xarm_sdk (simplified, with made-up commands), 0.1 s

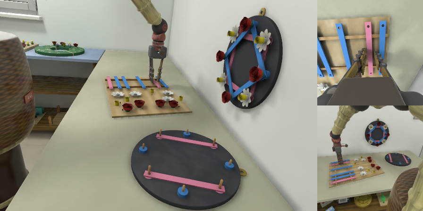R 692 417 821, 0 -1 -100, 99 15 0, 27. Base. Camera 513 -656 1161, 18 89 -42, 98 -15 10
arm.set_servo_cartesian([691.6, 416.7, 821.1, 180.0, 0.4, 98.7])
arm.set_gripper_position(175)
base.move(0.0, 0.0, 0.0)

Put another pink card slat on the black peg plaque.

arm.set_servo_cartesian([691.8, 416.3, 817.5, 179.9, 0.4, 98.7])
arm.set_gripper_position(79)
base.move(-0.1, 0.0, 0.0)
